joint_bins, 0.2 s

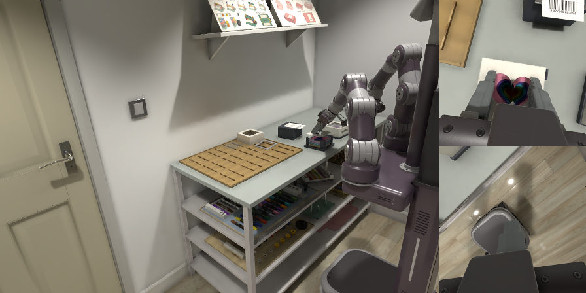R joints 42 -14 28 119 3 41 -16, 270 -373 914, 9 -5 -99, -48 -88 -1, 0. L joints -53 28 25 71 -43 43 84, 467 -179 897, 56 3 -83, 5 -100 0, 49. Torso joints 575. Base. Camera -349 1191 1445, 72 -58 -37, -65 -75 -8

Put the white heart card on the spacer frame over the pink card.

128 128 128 128 128 128 128 0 128 128 128 128 128 128 128 137 128 128 128 128
